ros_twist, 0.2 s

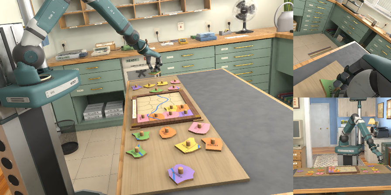R 402 497 84, -12 16 -98, 79 62 0, 4, tips 15 38 125, 24 57 125, 6 57 126. Camera 814 -698 377, -35 87 -34, 94 33 -12

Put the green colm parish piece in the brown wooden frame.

twist: {linear: {x: 0.103, y: -0.192, z: 0.014}, angular: {x: -0.31, y: -0.26, z: 0.20}}
gripper: {position: 0.000}
thumb: {thumb_x: 0.000, thumb_y: 0.000, thumb_z: 0.000}
index: {index_x: 0.000, index_y: 0.000, index_z: 0.000}
middle: {middle_x: 0.000, middle_y: 0.000, middle_z: 0.000}
